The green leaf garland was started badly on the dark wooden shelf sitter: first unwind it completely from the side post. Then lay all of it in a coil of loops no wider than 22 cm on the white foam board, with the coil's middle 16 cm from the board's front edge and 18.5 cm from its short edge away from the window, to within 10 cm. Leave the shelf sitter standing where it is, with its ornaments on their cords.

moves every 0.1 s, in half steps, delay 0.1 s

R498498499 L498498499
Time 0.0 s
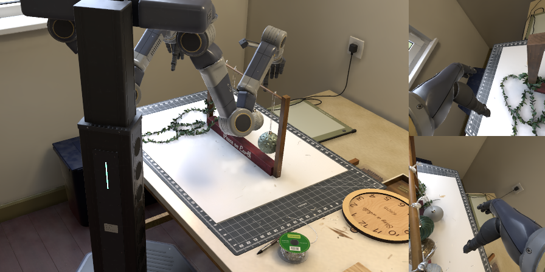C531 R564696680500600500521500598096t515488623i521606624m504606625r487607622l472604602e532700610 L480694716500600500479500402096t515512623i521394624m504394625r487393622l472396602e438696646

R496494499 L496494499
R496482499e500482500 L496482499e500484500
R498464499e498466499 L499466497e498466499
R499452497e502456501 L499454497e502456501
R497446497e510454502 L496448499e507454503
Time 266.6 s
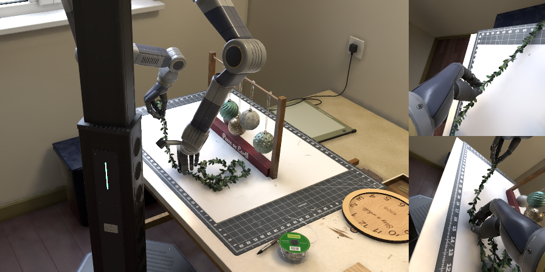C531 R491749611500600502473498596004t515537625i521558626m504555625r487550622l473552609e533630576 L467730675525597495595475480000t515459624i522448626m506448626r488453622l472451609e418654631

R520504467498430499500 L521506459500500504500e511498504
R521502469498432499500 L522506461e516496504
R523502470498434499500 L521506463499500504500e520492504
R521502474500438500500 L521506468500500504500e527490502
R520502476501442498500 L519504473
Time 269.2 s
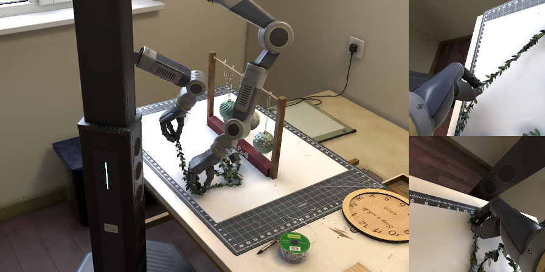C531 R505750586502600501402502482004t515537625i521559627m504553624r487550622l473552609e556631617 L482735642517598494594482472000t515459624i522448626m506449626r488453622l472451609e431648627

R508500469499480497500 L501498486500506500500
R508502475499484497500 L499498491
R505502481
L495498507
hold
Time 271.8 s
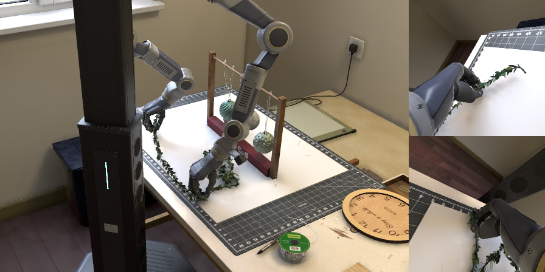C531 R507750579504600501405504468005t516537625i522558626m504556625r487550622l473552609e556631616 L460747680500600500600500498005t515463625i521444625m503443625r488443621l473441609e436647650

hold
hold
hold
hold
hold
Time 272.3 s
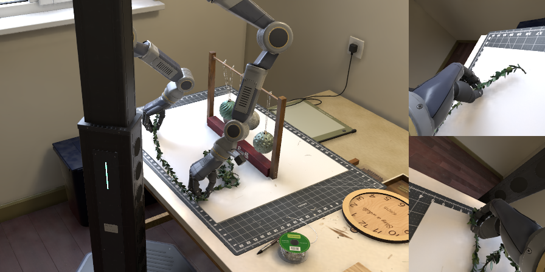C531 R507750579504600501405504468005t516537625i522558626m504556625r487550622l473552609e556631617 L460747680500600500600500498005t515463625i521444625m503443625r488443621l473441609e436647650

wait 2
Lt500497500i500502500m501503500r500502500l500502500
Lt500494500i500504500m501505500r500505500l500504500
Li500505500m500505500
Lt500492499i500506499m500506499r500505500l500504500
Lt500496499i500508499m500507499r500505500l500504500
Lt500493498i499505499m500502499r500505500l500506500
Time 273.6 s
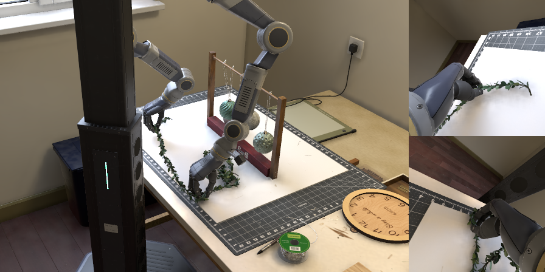C531 R507750579504600501405504468005t516537625i522558626m504556625r487550622l473552609e556631617 L460747680500600500600500498000t515462626i521446626m504449626r488453622l473451609e435647650

L500500500500560500500t503475490
L502500501500576500500e445526455
L502500501500590500500
L504500501500602500500
L508500501501610498500
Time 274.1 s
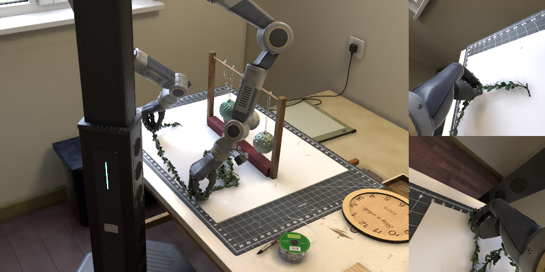C531 R507750579503600501405504468005t516537625i522558626m504556625r487550622l473552609e556631617 L461747681500600500586500449000t514461625i520445626m504449625r488453622l473451609e422654640

L510498502501612498500
L509498499500612500500
L509500493500610500500
L509502493500600500500
L507502492498588499500e434494508
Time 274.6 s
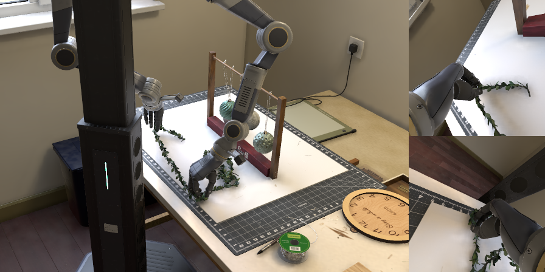C531 R507750579504600502405504468005t516537625i522558626m504556625r487550622l473552609e556631617 L464746680499600500487500401000t515460625i520445626m504449625r488453622l473451609e391659645

L505500493499572497500
L501500496499556497500
L500500500501534498500
hold
hold
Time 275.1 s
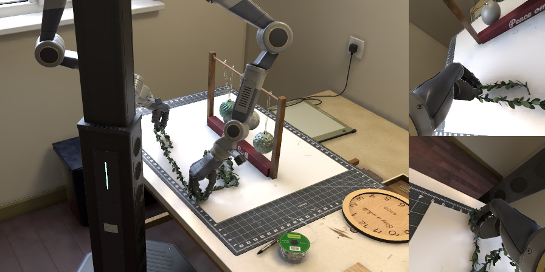C531 R507750579503600502405504468005t516537625i522558626m504556625r487550622l473552609e556631617 L466746679500600500433500426000t515460625i520445626m504449625r488453622l473451609e380658646

hold
hold
hold
L497500503
hold
hold
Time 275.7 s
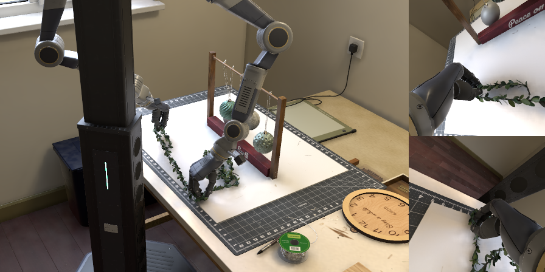C531 R507750579503600501405504468005t516537625i521558627m504556625r487550622l473552609e556631617 L466747679500600500432500427000t515460625i520445626m504449625r488453622l473451609e379658646

L495500502500478500500
L493500506500454500500
L493500508500434500500
L491500507500418500500
R500500500t499499500i500500499m500504501r500505501l499505501 L489498506500412500500
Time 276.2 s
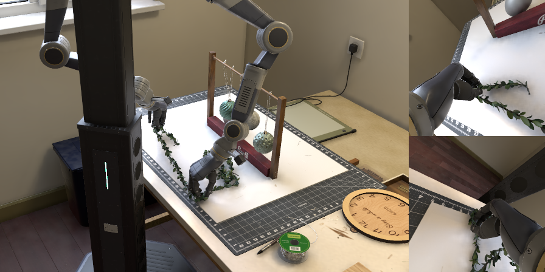C531 R507750579504600501405504468005t516537625i521558626m504556625r487550622l473552609e556631617 L464747681500600500466500406000t515461625i520445626m504449625r488453622l473451609e384659646

R502500501t499492500i500507499m500510501r500514501l499513501 L489498506500414500500
R504498501499506502500t499487500i500512499m500514500r500518500l500516500e500500511 L490500505500426500500
R506496502499512504500t500487500i500512500r501513499 L493500502500444500500
R505490504499514504500t500492500i499509500r500509499l501507499 L496500500499470502500
R502484505499514504500i500503500r500505500l500506500
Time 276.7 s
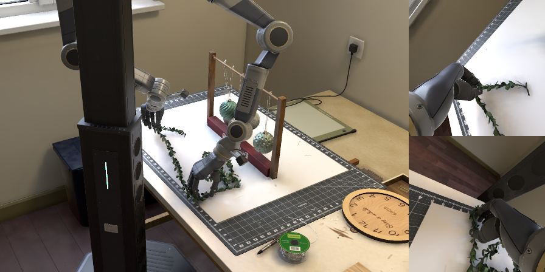C531 R509750580502600500404502474030t515525625i521570626m504569625r488567622l472568609e556631618 L462747682500600501532500405000t514460625i520445626m504449625r488453622l473451609e401659644

R498472506501514503500i500500499r500503500
R497458503502518501500i500498500l500503500
R495448502500530500500i500499500
R494444504500542500500
R497458507500552500500
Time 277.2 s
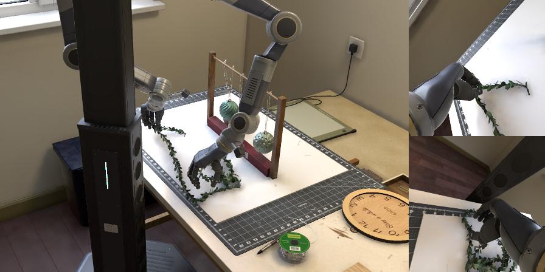C531 R508739581500600500400500495032t515523625i521570625m504570625r488571622l472573609e561623612 L462747682499600500533500406000t514460625i520445626m504449625r488453622l473451609e403659644

R498476510502562501500
R499484514501572503500e484484431
R502486518501582503500e477482428
R500486522502592501500e465482415
R500486522500598500500e452482408
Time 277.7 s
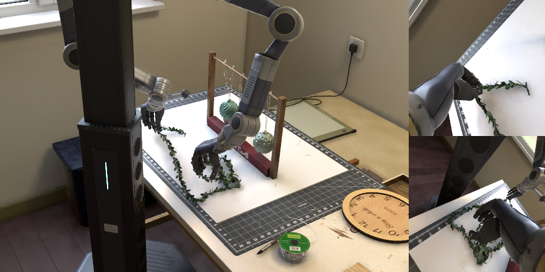C531 R508733585499600501415499552032t515523625i521570625m504570625r488571622l472573609e560614593 L462747682499600500533500405000t514460625i520445626m504449625r488453622l473451609e403659644

R499486523502600501500e440484407
R501488524503602499500e431486413
R501490524503602499500e428494426
R499492523502600501500e424498436
R500494522502594501500e418500442
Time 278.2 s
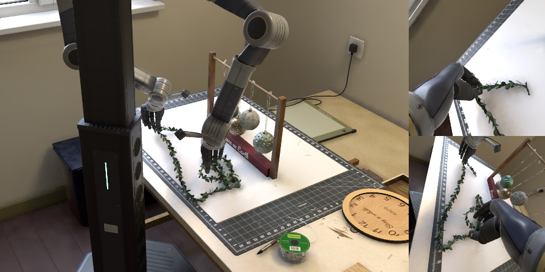C531 R509730591500600503496497600032t515523625i521570625m504570625r488571622l472573609e543610570 L462747682499600500533500405000t514460625i520445626m504449625r488453622l473451609e403659644

R499496519501586498500e412502450
R500498517501576498500
R499500514501562498500
R498500510500534500500
R498500506500510500500
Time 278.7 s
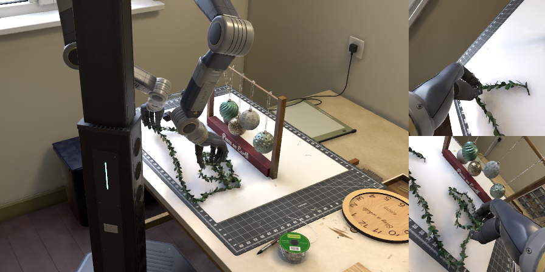C531 R510729596503600503570496571032t515523625i521570625m504570625r488571622l472573609e520610557 L462747682499600500533500405000t514460625i520445626m504449625r488453622l473451609e403659644

hold
hold
hold
hold
hold
hold
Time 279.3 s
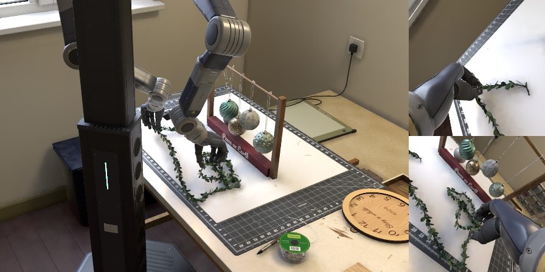C531 R510729597503600503571496570032t515523625i521570625m504570625r488571622l472573609e518610556 L462747682499600500533500405000t514460625i520445626m504449625r488453622l473451609e403659644

hold
R499502530500508500500t500502500i500499500m500499500r500499500l500499500 L496500505
R499508558500516500500e474522500 L494502510501502498500
R500512577500520500500t500501500e464536505 L492504516499504497500
R500514586500522500500e453544511 L490504520498506499500
R501518591500522500500e447554520 L489504522500506500500
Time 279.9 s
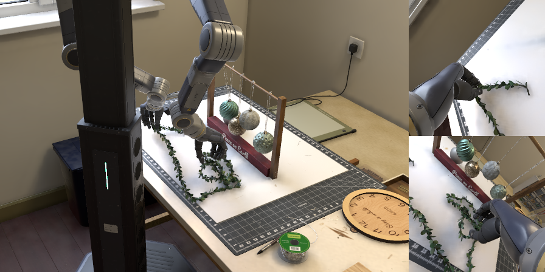C531 R510731607503600503578496563030t515524625i521569625m504569625r488570621l472572609e513615557 L461747684500600500531500405000t514460625i520445626m504449625r488453622l473451609e401659645

R500522588500522500500e450560528 L489504522502506501500
R501520578500520500500e459558533 L492502516500504500500
R501518563500518500500e468550532 L495502513500504500500
R501512537
hold
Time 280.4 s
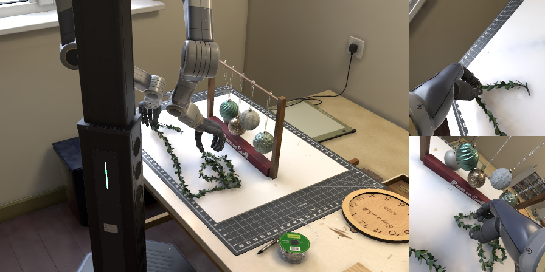C531 R511737630503600502589497546030t515524625i521569625m504569625r488570621l472572609e501630564 L459748689500600500526500404000t514460625i520445626m504449625r488453622l473451609e400659645

hold
hold
hold
hold
hold
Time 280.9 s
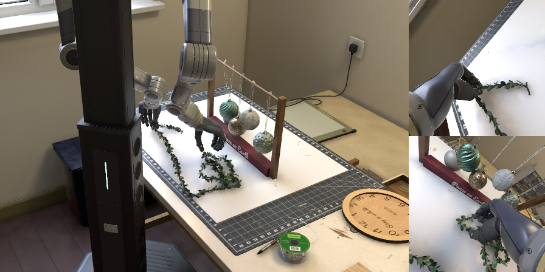C531 R511737631503600502589497545030t515524625i521569625m504569625r488570621l472572609e500631565 L459748689500600500526500403000t514460625i520445626m504449625r488453622l473451609e400659645

R499500497 L501500498
hold
hold
hold
R494518504501506498500t500502499i500499500r500495500l500495500
R489536506501512498500t500507499i500497500m500499500
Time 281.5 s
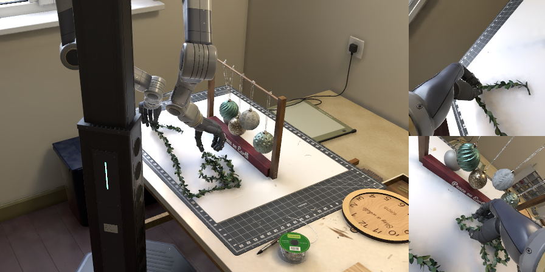C531 R511738631503600502589496545030t515524625i521569625m504569625r488570622l472572609e500631565 L459748689500600500526500403000t514460625i520445626m504449625r488453622l473451609e400659645

R490540505500510500500t500504500i500497500m500497500r500497500l500497500
R492536503499506502500t500503500m500499500r500497500l500497500
R495532502t501508498i500495499m500497500r500497500l500497500
R496528500t500503500i500495500m500496500r500495500l500495500
R498516499r500497500
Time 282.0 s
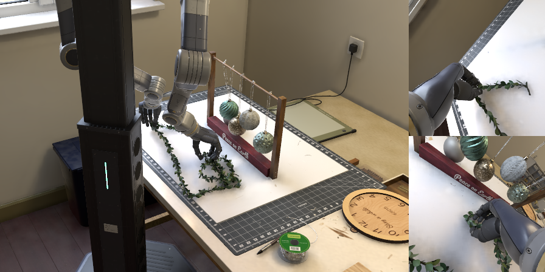C531 R509748632503600502592497539018t516532623i521564625m504567625r488563622l472565609e497638571 L459748689500600500526500403000t514460625i520445626m504449625r488453622l473451609e400659645

Rt499500501i500497500m500496500
Rt500501500m500499500r500497500l500497500
Rt501510497i500495498m500497499r500496500l500497500
Rt502517494i499491497m500496498l500497500
Rt502517494i499491497m500495498l500498500
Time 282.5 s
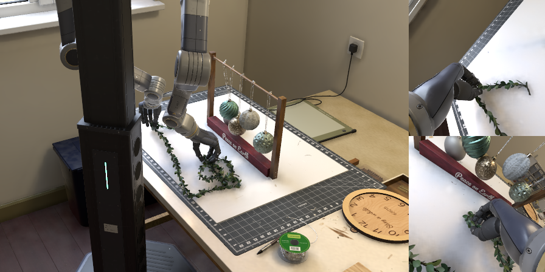C531 R509749632503600502592497539008t516537623i521558624m504562625r488559622l472560609e497639573 L459748689500600500526500403000t514460625i520445626m504449625r488453622l473451609e400659645

hold
Rr500499500
Rt501513495r500499500l500499500
Ri500491497m501497499
R498494499r500499500l500499500
